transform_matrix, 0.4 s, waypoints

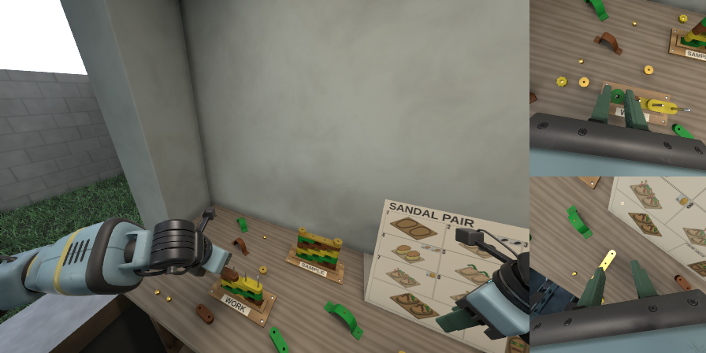R 427 -295 180, 22 13 -97, 50 -86 0, 40. L 513 190 137, 57 -11 -82, -28 -96 -7, 21. Base. Camera 194 16 548, 89 15 -43, 16 -99 0
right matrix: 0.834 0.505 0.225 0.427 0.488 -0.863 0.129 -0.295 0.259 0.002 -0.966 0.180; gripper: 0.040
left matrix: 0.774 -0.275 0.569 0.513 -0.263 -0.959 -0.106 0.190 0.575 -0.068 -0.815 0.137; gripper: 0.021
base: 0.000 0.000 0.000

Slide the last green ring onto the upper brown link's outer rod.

right matrix: 0.834 0.504 0.225 0.428 0.488 -0.863 0.129 -0.296 0.259 0.002 -0.966 0.180
left matrix: 0.790 -0.283 0.544 0.515 -0.243 -0.959 -0.145 0.191 0.563 -0.018 -0.827 0.128; gripper: 0.000
base: 0.000 0.000 0.001
